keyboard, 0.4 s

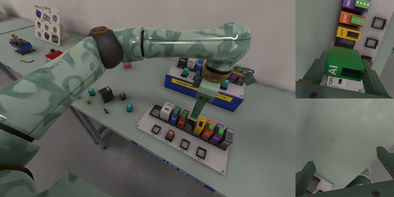R 573 231 88, 0 100 0, 40 0 -92, 110. L 184 324 275, 0 100 -1, -50 -1 -86, 56. Base. Head 22 47. Camera 482, 0 73 69, 100 0 0

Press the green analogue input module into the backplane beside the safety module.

L> f23 s4 x10
